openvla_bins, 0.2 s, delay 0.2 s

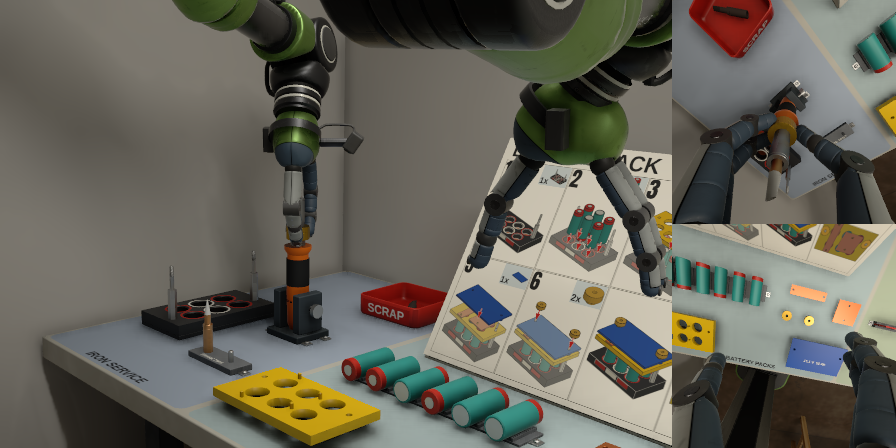R 192 32 745, 1 97 24, 87 11 -48, 126, tips 0 -75 146, 12 74 147, -12 74 147. L -49 6 1152, 1 96 28, -10 28 -96, 19, tips 0 19 144, 12 -16 146, -12 -18 146. Base. Camera 1178, 1 -98 -20

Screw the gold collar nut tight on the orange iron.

128 128 128 128 128 128 255 128 128 128 128 128 128 128 128 128 128 128 128 127 210 144 9 128 128 128 128 128 128 128 128 128 128 128 128
